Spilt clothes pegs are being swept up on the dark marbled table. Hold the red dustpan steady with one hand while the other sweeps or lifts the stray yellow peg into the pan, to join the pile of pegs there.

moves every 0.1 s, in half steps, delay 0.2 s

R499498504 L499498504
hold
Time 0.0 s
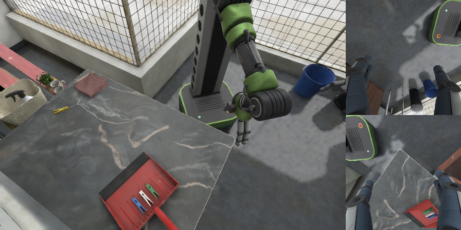C557 R553647331500600500522500402126t500425646i512574647m488574647e539561393 L661647355500600500478500597126t500575645i512426647m488426647e647561418

hold
R500496503 L500496503
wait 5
Rt500501500i500499500m500499500 L497498503497502500500t500499500i500501500m500501500
R496500501496500501500t500509500i500491500m500491500 L491500497489508503500t500491500i500509500m500509500
R491504497489500503500t500512500i500488500m500488500 L484504490479516504500t500488500i500512500m500512500
R486508492480498506500t500511500i500489500m500489500 L474506480465526507500t500489500i500511500m500511500
R483510486475496509500t500510499i500490499m500490499 L466508472452538509500t500489500i500511500m500511500
R480510483470496510500t500511500i500489500m500489500 L459508468446546509500t500489500i500511500m500511500
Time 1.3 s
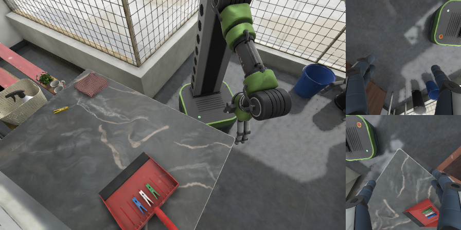C557 R552647330499600497522497403112t500435646i512564647m488564647e538563396 L659648354498600493483507598112t500565646i512436647m488436647e645566423

R480510483469496512500t500511500i500489500m500489500 L456508465445550507500t500489500i500511500m500511500
R479510482468496510500t500512500i500488500m500488500 L455504464446552506500t500489500i500511500m500511500
R479512479469494512500t500511497i500489496m500489496 L455504466448554505500t500489500i500511500m500511500
R479510479470494510500t500511493i500489492m500489492 L453502468451558502500t500489500i500511500m500511500
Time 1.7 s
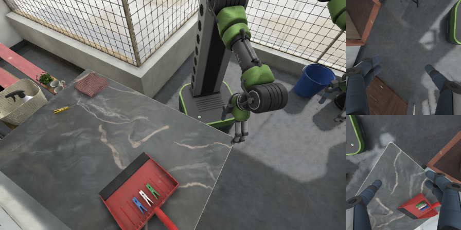C557 R549649327493598480525482405087t500447646i512551647m488551647e537569403 L652649347487593465508536593087t500553646i512449647m488449647e641575435

R479510479470492510500t500513486i500487485m500487485 L452502469450558499500t500489500i500511500m500511500
R477510480470492510500t500512486i500488487m500488487 L450500471453560496500t500497500i500501500m500501500
R477508480469490512500t500511491i500489492m500489492 L450500473455560492500t500492499i500506499m500506499
R477508480470490513500t500501500i500501500m500501500 L448500476458562489500t500497500i500503500m500503500
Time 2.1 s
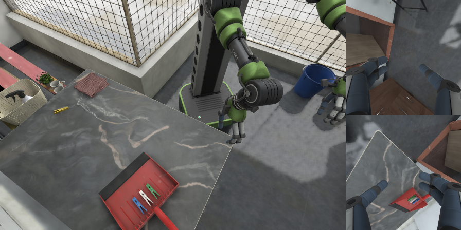C557 R545651322489592463530468410054t500463636i512534636m488534636e536574410 L644649341471579447536561571061t500540646i512461647m488461647e639579443

R476508482470488513500t500507496i500495498m500495498 L448498476459562488500t500495500i500505500m500505500
R476508479473488513500t500504498i500497499m500497499 L448500479462562485500t500495499i500504500m500504500
R476508482473488513500t500511494i500491496m500491496 L448500479462562482500t500484496i500511498m500511498
R476506479473486513500t500501501i500498500m500498500 L446500481465562479500t500496499i500503499m500503499
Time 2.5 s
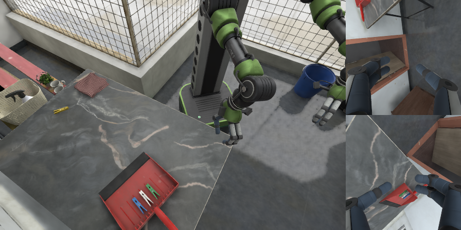C557 R541653318485584447538455419040t500471630i512528631m488528631e535577415 L635649336455568442560571536053t500535646i512465647m488465647e637580446

R476508482475486514500t500504499i500496499m500496499 L445502482467562476500t500504501i500499500m500499500
R474506480476484516500t500497502i500502501m500502501 L445502485470562473500i500496501m500496501
R473508482476484516500i500501501m500501501 L445504488470564470500
R472508483477482517500 L446504486472564469500
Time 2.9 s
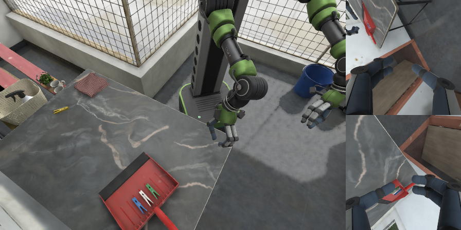C557 R537654314484573434548448430030t500476628i512523630m488523630e534579419 L625650332442563448575566497045t500531645i512469646m488469646e635580445

R472508483479482519500 L446506489474562466500
R469508483480482520500 L446506489477562463500
R469508483482482521500 L448506490480560461500
R467508482485482521500 L448508490483560461500
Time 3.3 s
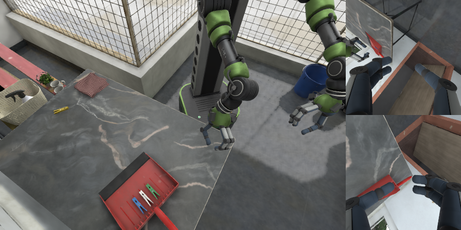C557 R532656310484563424561445443034t500474629i512525631m488525631e533580422 L616651330437567461577548458050t500534645i512467646m488467646e633578441

R467510485486484523500 L448508490484560459500
R467508485490484524500 L449510492487560459500
R467508487492486526500 L452510495490556459500
R473506490494490523500 L463508497494546466500
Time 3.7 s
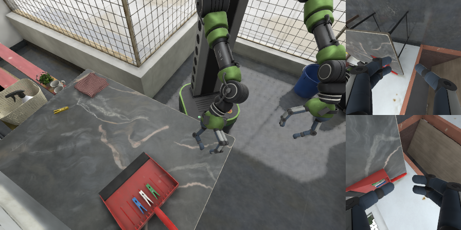C557 R527657307485554417573449454034t500474629i512525631m488525631e532580421 L607653328443578475565525428050t500534645i512467646m488467646e630575436

R482506496496492516500 L473506499497534475500
R490500499497496509500
R496498501499498504500 L494500503499508493500
hold
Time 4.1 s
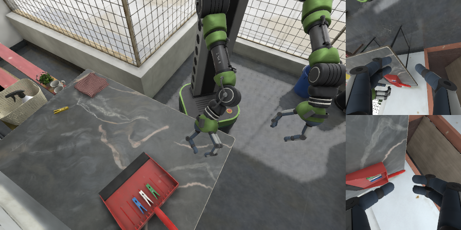C557 R522659305485549414581457461034t500474629i512525631m488525631e532579419 L601655327454588486547511413050t500534645i512467646m488467646e626572431

hold
hold
hold
hold
